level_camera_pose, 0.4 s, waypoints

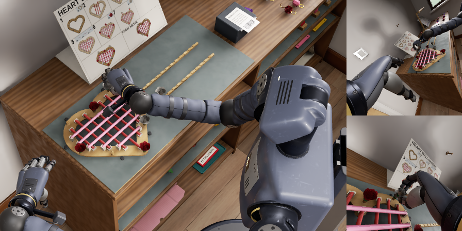R -138 1533 1148, -27 86 43, -45 -51 73, 23, tips 15 28 124, 24 66 126, 6 65 125, -9 40 59, -21 40 53. L -271 1373 685, 8 91 40, -8 40 -91, 96, tips 15 12 123, 21 -106 124, 4 -106 125, -13 -107 122, -28 -104 102. Camera 1621, 5 83 56, 100 -5 0
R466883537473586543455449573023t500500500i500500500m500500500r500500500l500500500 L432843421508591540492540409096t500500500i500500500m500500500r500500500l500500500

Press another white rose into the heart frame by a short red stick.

R449883523460585535437447556008t501511497i499493498m500494498r500501497l500500498
